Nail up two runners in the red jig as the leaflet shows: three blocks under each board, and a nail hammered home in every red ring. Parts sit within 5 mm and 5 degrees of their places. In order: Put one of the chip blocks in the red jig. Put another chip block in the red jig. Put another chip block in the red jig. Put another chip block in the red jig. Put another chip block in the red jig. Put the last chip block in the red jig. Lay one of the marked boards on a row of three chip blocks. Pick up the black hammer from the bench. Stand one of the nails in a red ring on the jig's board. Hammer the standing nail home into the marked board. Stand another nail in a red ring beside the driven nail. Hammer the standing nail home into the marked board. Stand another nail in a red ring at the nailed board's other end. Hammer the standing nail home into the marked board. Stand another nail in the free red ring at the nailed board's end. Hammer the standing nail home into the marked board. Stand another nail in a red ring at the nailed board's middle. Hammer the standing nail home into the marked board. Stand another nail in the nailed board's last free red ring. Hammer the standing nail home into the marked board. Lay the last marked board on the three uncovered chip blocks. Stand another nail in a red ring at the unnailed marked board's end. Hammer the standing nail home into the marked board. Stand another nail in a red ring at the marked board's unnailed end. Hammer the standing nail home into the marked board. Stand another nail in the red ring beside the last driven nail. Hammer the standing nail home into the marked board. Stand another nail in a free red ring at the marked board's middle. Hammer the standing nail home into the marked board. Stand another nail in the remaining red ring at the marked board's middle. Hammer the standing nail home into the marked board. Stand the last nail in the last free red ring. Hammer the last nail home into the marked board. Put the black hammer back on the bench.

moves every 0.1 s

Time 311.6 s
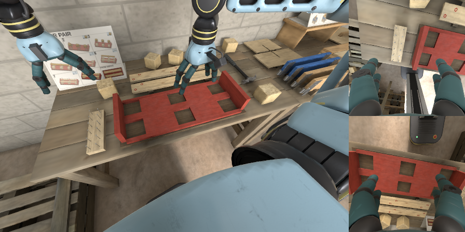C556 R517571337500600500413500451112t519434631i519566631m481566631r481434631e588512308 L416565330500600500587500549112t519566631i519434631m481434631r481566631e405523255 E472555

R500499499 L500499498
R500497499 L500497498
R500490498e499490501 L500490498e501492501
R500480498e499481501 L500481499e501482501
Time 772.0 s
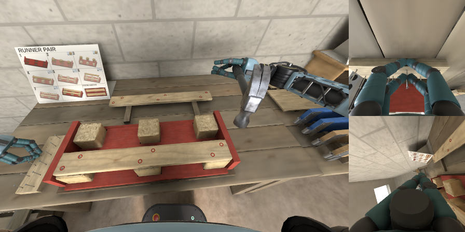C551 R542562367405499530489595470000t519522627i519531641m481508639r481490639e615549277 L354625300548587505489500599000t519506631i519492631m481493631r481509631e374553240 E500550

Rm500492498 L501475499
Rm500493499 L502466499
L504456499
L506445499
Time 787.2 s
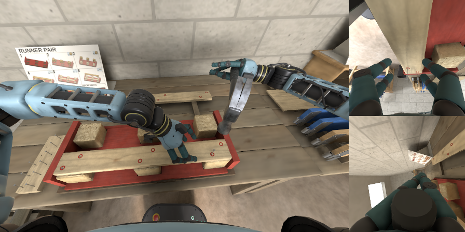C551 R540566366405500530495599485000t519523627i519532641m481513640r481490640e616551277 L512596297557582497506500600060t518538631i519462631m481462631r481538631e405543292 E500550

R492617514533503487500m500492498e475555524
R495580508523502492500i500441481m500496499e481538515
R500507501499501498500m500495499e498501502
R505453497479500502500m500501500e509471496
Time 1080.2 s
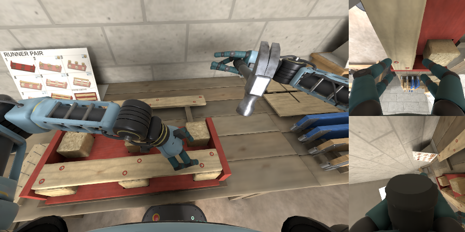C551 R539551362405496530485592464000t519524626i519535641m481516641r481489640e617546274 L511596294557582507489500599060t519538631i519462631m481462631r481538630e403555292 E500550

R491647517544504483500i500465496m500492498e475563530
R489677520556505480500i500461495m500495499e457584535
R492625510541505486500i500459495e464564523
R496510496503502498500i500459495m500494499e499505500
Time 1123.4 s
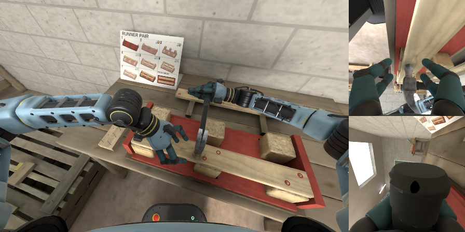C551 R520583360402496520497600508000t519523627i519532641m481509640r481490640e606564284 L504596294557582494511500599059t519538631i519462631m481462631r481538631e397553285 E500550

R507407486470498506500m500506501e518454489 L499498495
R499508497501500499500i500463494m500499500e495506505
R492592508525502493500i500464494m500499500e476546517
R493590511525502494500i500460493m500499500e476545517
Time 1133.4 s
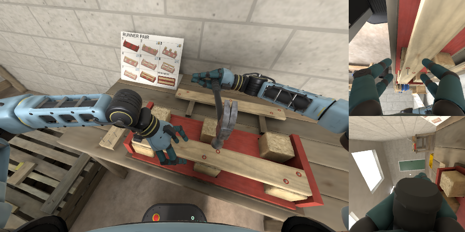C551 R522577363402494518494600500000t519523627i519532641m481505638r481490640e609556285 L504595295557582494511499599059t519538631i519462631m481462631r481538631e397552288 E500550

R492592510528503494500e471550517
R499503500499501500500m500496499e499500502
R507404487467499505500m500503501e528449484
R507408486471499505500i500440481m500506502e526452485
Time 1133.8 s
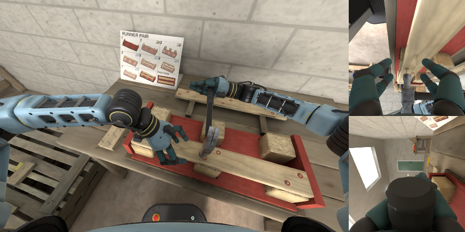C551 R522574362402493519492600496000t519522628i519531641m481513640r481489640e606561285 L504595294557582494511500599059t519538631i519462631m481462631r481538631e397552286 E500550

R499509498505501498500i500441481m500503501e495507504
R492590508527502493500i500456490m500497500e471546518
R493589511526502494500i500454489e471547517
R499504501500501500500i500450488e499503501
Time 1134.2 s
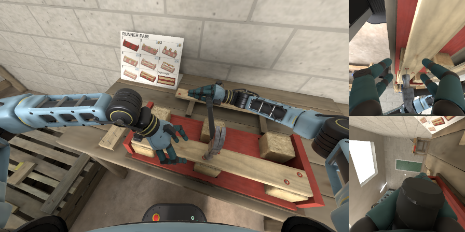C551 R521592364402493518495599514000t519524626i519534641m481510640r481489640e602567287 L504596295557582494511500599059t519538631i519462631m481462631r481538631e397552286 E500550

R507403487468499506500i500447487m500501500e528450484
R506407485472499505500i500445485e526454485
R499509497504501498500i500442483e495507504
R492590508526502492500i500460493m500492499e471547518
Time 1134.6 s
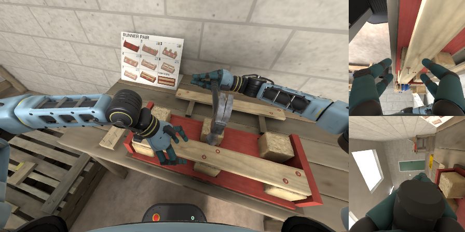C551 R522578363402494519494600500000t519523627i519533641m481513640r481490640e609557286 L504596295557582494511499599059t519538631i519462631m481462631r481538631e397552288 E500550

R493590512526502493500i500457492m500495499e471546517
R499504502500501500500i500455491m500498499e498502503
R507403488469498506500i500450490e527449485
R506406484472499506500i500448488e526453486
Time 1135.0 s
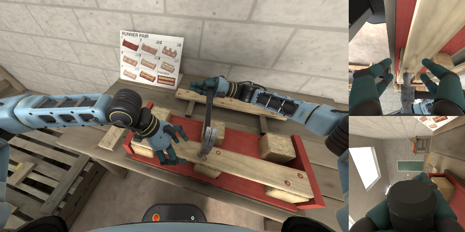C551 R522574362402494519493600496000t519523627i519534641m481518640r481490640e606561285 L504595294557582494511500599059t519538631i519462631m481462631r481538631e397552286 E500550

R499508497505501499500i500445487e495505504
R493590508526502493500i500444485m500495500e470546519
R493590512526502493500i500442484m500497500e470547518
R499505501500501499500i500441483e499503502
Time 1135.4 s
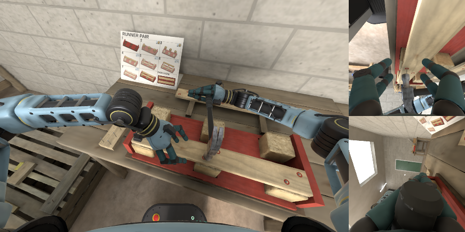C551 R521593364402493519496599514000t519523627i519534641m481511640r481489640e602567287 L504596295557582494511500599059t519538631i519462631m481462631r481538631e397552286 E500550

R506403487469498506500i500440482e527451485
R507406485472499506500e527453484
R499508497505501499500i500440481m500498500e495506504
R493590509526503493500i500453489m500492499e471546518
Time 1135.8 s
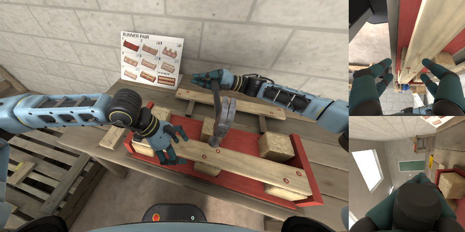C551 R522577364402494519494600501000t519522627i519532641m481512640r481490640e609557286 L504595295557582494511499599059t519538631i519462631m481462631r481538631e397552288 E500550

R493590512526502493500i500450487m500496499e470547518
R499505502500500499500i500447486m500498500e498503501
R506403487469498506500i500444484e527452485
R506406485472499506500i500443483e527453484
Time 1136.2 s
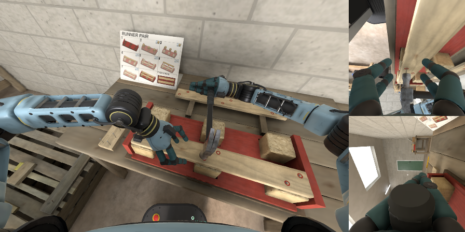C551 R522575363402493518493600497000t519522627i519532641m481519641r481490640e605562286 L504596294557582494511500599059t519538631i519462631m481462631r481538631e397552286 E500550

R498508497505502499500i500440481m500501500e495505505
R493590509526503493500i500462494m500494499e470546519
R493590512526502493500i500459492m500497499e470547518
R499505502500500499500i500457492e498502502
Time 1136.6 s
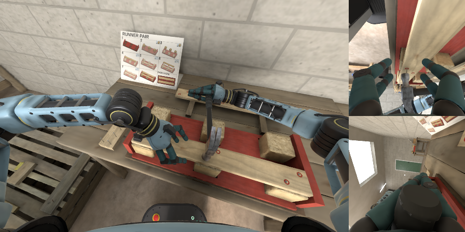C551 R521593365402494519496599514000t519524626i519535641m481512640r481489640e602567287 L504596295557582494511500599059t519538631i519462631m481462631r481538631e397552286 E500550

R506403487469498506500i500452490m500498500e528451484
R506407484472499506500i500449489e526454486
R499509497505501499500i500447487e494507505
R493590509526502493500i500453490e469547519
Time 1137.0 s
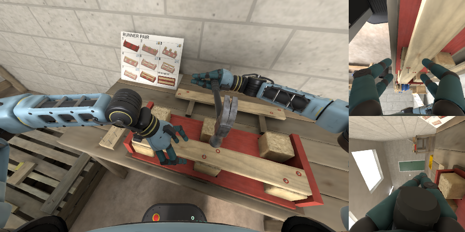C551 R522577364402494519494600501000t519524627i519534641m481512640r481490640e608557286 L504595295557582494511499599059t519538631i519462631m481462631r481538631e397552288 E500550

R493590512526502493500i500451489e470548517
R499505501500501500500i500448487m500500499e499504501
R506403488469499506500i500446486m500499500e528450485
R506407486471499506500i500443484e526454486
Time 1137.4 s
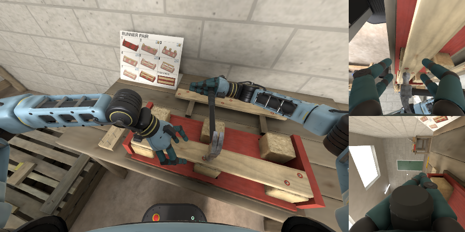C551 R522575363402493518493600498000t519523627i519532641m481519641r481490640e605562286 L504595294557582494511500599059t519538631i519462631m481462631r481538631e397552286 E500550

R497508499503502499500i500442483e494507505 Le499504501
R491590509526504493500i500442482m500491498e471546517
R493590511526503493500e471546517
R500504501500501500500i500441481m500501500e499502502
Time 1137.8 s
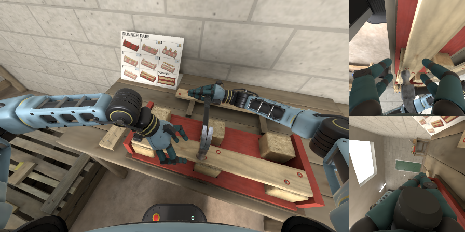C551 R521593365402494519497599515000t519523627i519532641m481509639r481489640e602567288 L504596295557582494511500599059t519538631i519462631m481462631r481538631e397553286 E500550

R507402487468498506500m500501500e528451485
R507405485471498506500i500440481e526453486
R499507497504500499500i500441481m500498500e494505505
R492590508526502493500i500456490m500491499e469546519
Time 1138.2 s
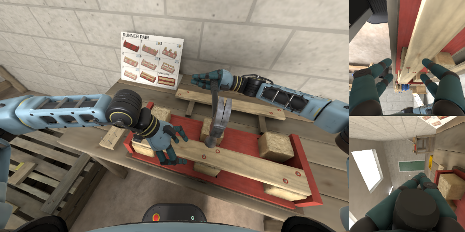C551 R522578365402494519494600502000t519523627i519532641m481513640r481490640e608558287 L504595295557582494511499599059t519538631i519462631m481462631r481538631e397553288 E500550

R492589511525502494500i500453489m500496499e470547517
R498529502503501497500i500451488e493511504
R505472491479500498500i500447487e515476495
R507454487472500498500i500445485e521464491
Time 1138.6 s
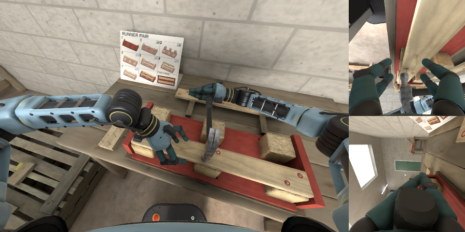C551 R522588364402497519497600501000t519524627i519533641m481510639r481489640e603565287 L504596294557582494511500599059t519538631i519462631m481462631r481538631e397553286 E500550

R505465490479500498500i500443484e514474493
R502487496i500441482m500501501e505489497
Rm500497500e499496502
Ri500441481
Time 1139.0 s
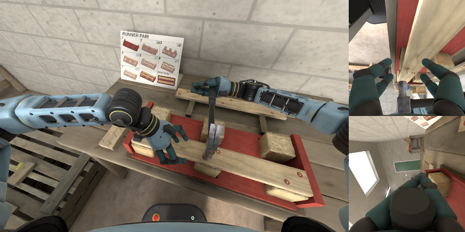C551 R523582363402501519499600491000t519523627i519533641m481520641r481490640e607558285 L504595295557582494511500599059t519538631i519462631m481462631r481538631e397553286 E500550

Rm500492499
R500487500496500501500i500440481m500491499
R501470505495500504500m500490499e498492503
R506426512482499508500i500441481m500488498e499472504
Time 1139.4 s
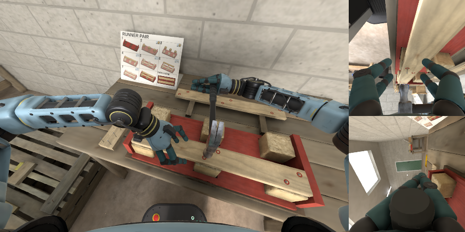C551 R523579364402498519497600492000t519523627i519532641m481520641r481490640e607558286 L504595294557582494511500599059t519538631i519462631m481462631r481538631e397553287 E500550

R513369515458497512500m500487498e497443504
R511394509463497509500m500486498e498451502
R497505496497501499500m500481496
R483627487536504490500m500484496e492559506
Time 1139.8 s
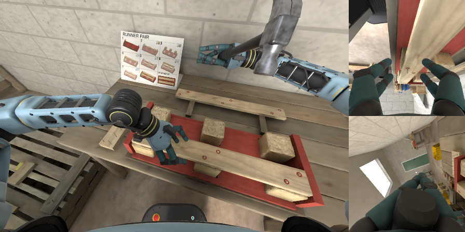C551 R525556367402495518490595471000t519523627i519532641m481505639r481490640e608546287 L504595295557582494511499599059t519538631i519462631m481462631r481538631e398553287 E500550

R476693485560506486500m500495499e475597509
R483635488m500502501e479568505
R499500496498502499500m500503501e503499499
R515374505458497507500m500504501e521433495
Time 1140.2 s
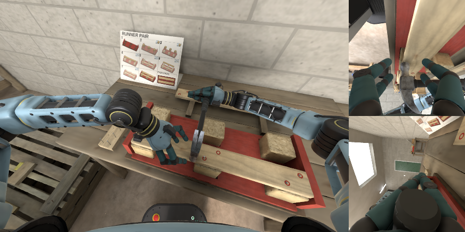C551 R521588364402495520496600505000t519522627i519532641m481511640r481489640e602567287 L504596294557582494511500599059t519538631i519462631m481462631r481538631e397553286 E500550

R524310510437495512500e517406494
R516366505i500451487e505436498
R499500496495500500500i500449486m500488498e499498501 Le500500499
R483627489537503491500i500446484m500490498e491561506
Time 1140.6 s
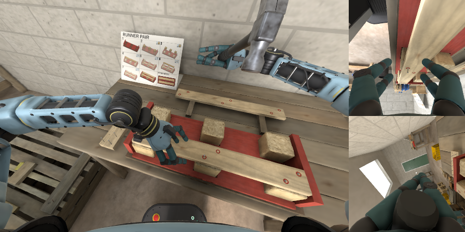C551 R525557367402496518490595470000t519523627i519532641m481511640r481489640e608546287 L504596295557582494511499599059t519538631i519462631m481462631r481538631e398553288 E500550

R476692485562505486500i500444483m500496499e475598509
R484633486544505490500i500441481m500501500e480571505
R499498496499502499500e503499499
R513373505459498507500e521433494 Le500501501
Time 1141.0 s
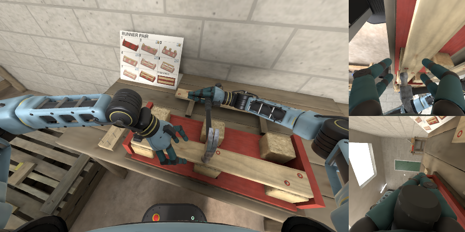C551 R521588364402496519496600503000t519523627i519532641m481511640r481488640e602567287 L504596294557582494511500599059t519538631i519462631m481462631r481538631e397553286 E500550

R522308511439496512500e517406494
R516366505455497510500i500450487m500498500e507435495
R500497496495500500500i500462493
R484626489538504491500i500460492m500495499e491561507
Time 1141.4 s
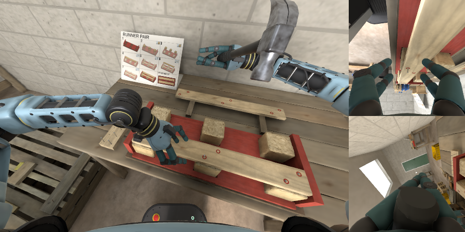C551 R525557367402495518490595470000t519524627i519534641m481514640r481490640e608546287 L504595295557582494511499599059t519538631i519462631m481462631r481538631e397553288 E500550

R476691486562506486500i500456491m500494499e475598509
R483632487544505490500i500453490m500497499e480569504
R499498495499502499500i500450488e503500499
R514372505458498507500i500448488e522432495
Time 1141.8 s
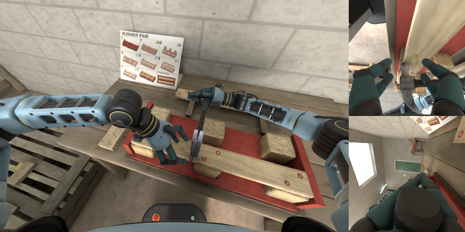C551 R521588364402495520496600504000t519524626i519534641m481512640r481489640e603568286 L504596294557582494511500599059t519538631i519462631m481462631r481538631e397553286 E500550

R523309511438495512500i500445485e517404494
R516365505i500452489m500489499e506435497
R499498496495499500500i500454490m500489499
R484625488538503491500i500451488m500491499e491562507
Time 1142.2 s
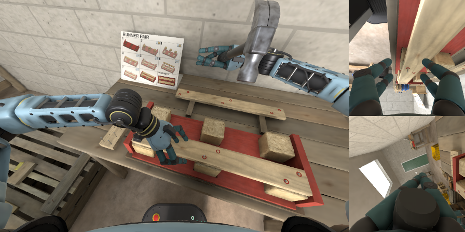C551 R525558367402496518491595470000t519523627i519533641m481511640r481490640e608546286 L504595295557582494511499599059t519538631i519462631m481462631r481538631e398553288 E500550

R477691485562505486500i500448487m500496499e475598509
R484632486544505490500i500447486m500501500e480568505
R499498496499502499500i500444484e502499500
R513372506458498508500i500442483e521433495
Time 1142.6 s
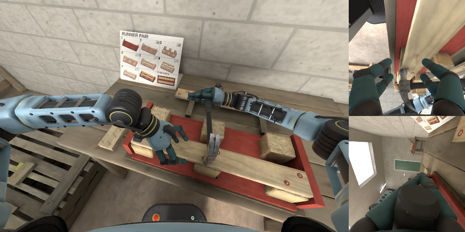C551 R520595363402495519497599511000t519523627i519533641m481511640r481489640e602567286 L504596294557582494511500599059t519538631i519462631m481462631r481538631e397553286 E500550

R522308512437496513500i500442482e517404494
R514366507453497510500m500491499e507435496
R499499496495501499500i500442481m500488498
R484625488538504490500m500489498e492561506
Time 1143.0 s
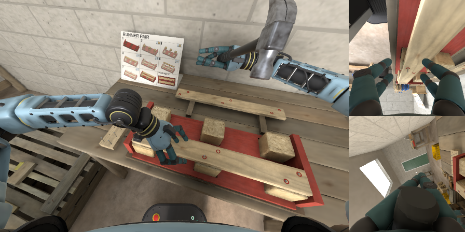C551 R525558366402495518490595470000t519522627i519531641m481511640r481490640e608546286 L504595295557582494511499599059t519538631i519462631m481462631r481538631e398553287 E500550

R477691485562506486500m500495499e475596509
R483632487544505490500m500501500e479568505
R499498496499501500500m500499500e502498499
R514373506458497508500e521432495
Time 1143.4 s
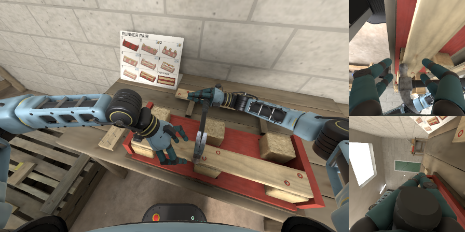C551 R521588363402495520496600505000t519522627i519531641m481512640r481489640e603567286 L504596294557582494511500599059t519538631i519462631m481462631r481538631e397552286 E500550

R523309510438495512500e518407494
R516365505i500455489m500495499e507437496
R499497496495500499500i500463493m500491499
R484625489538504491500i500460492m500492499e491559507
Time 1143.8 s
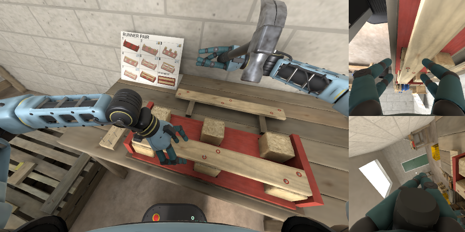C551 R526551366402496518489593465000t519523627i519533641m481515640r481490640e608546286 L504595295557582494511499599059t519538631i519462631m481462631r481538631e397553287 E500550

R477691485562505486500i500455491m500494499e474596511
R484632486544504490500i500452490m500497499e479568506
R499498496499501499500i500449488m500501500e502499499
R509419504472500503500i500447487m500499500e516455498
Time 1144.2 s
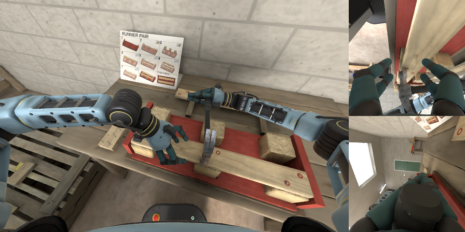C551 R521589363402496519496600504000t519524626i519534641m481511640r481488640e603567286 L504596294557582494511500599059t519538631i519462631m481462631r481538631e397553286 E500550

R511437506475500501500i500444485e510463501
R506489505i500443484m500495499e497488506
R503511504493500497500i500441483m500494499e495500506
Rm500496499e496501504
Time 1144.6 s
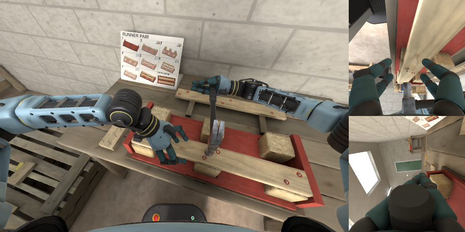C551 R523582365402499519497600491000t519523627i519532641m481518641r481490640e605559287 L504596295557582494511500599059t519538631i519462631m481462631r481538631e397553286 E500550

R499499499i500442482m500492499e499499502
Rm500489498e498498502
Ri500441481m500488498e497498503
Rm500489498e497498503
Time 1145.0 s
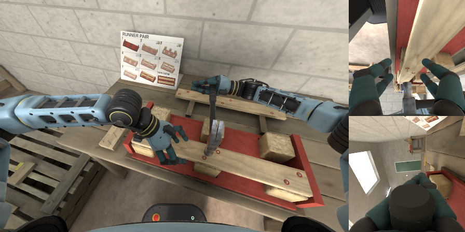C551 R523582365402499519498600492000t519522627i519532641m481515640r481490640e606559287 L504595294557582494511500599059t519538631i519462631m481462631r481538631e397553287 E500550

Rm500490498e497498503
R499490498495500501500m500489498e499496503
R498476496495500503500e502492501
R503433499482499507500m500489498
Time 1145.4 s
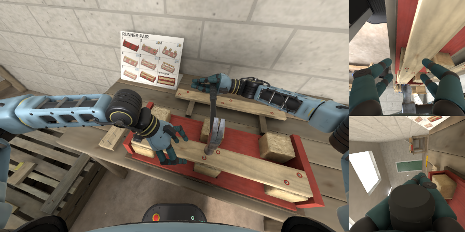C551 R523577365402497519495599491000t519522627i519532641m481514640r481490640e606558286 L504595294557582494511500599059t519538631i519462631m481462631r481538631e397552286 E500550

R511374506459497511500m500488497e503443499
R510397505463497508500m500486497e500450501
R497506496498500499500m500486497
R483628488537503490500m500490497e489559508
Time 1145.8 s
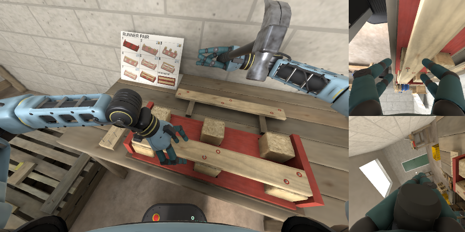C551 R525558367402495518490595471000t519522627i519532641m481503638r481489640e608546286 L504595295557582494511499599059t519538631i519462631m481462631r481538631e397553287 E500550

R476693485561506486500m500497499e473597510
R484634487543505490500m500502501e478569506
R500500496498501499500m500503501e502501499
R515374506458497507500m500506501e522433494
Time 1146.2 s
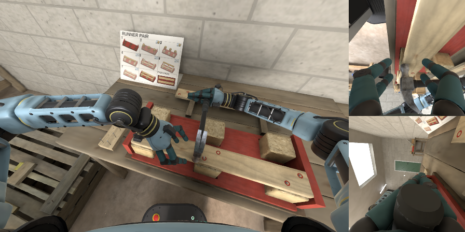C551 R521589364402495520496600504000t519522628i519531641m481509640r481489640e602568287 L504596294557582494511500599059t519538631i519462631m481462631r481538631e397553286 E500550

R523309511438495512500m500502500e518404494
R516366505453496510500i500458491m500493499e507435497
R499499496495500499500i500465494
R483627489538503490500i500462493m500493499e490561507
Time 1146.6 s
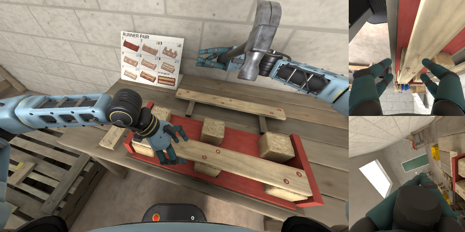C551 R525559367402496518491595470000t519524626i519534641m481511640r481489640e608546286 L504595295557582494511499599059t519538631i519462631m481462631r481538631e398553287 E500550

R476692485562505486500i500457492m500497499e473597510
R483633486545504490500i500454491m500499500e477570507
R499499495499502500500i500451490m500497499e502500500
R514374505459498507500i500449489m500501500e522433495
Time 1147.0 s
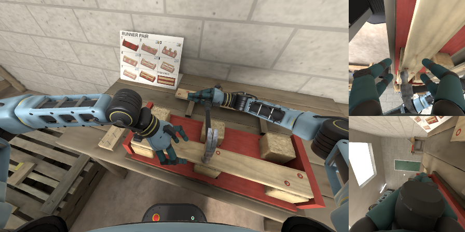C551 R521590363402496519496600503000t519524626i519535641m481510640r481488640e602568287 L504596294557582494511500599059t519538631i519462631m481462631r481538631e397552286 E500550

R523309511439496513500i500446487m500501500e519408493
R515366506455497509500i500450488e508437495
R499498496496500499500i500459493m500493499
R483626489539504490500i500456491m500493499e490561507
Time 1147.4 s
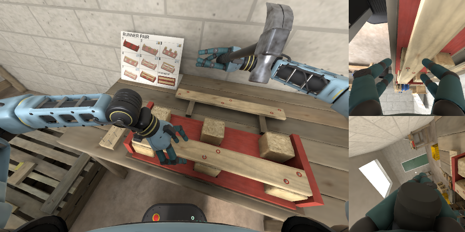C551 R525559366402496518491595470000t519524627i519534641m481513640r481490640e608547286 L504595295557582494511499599059t519538631i519462631m481462631r481538631e397553287 E500550

R476691486562506486500i500453490e473596511
R483633487545505490500i500450489e478569505
R499499495499501500500i500448487e502499499
R515373505459497508500i500445486e522432495
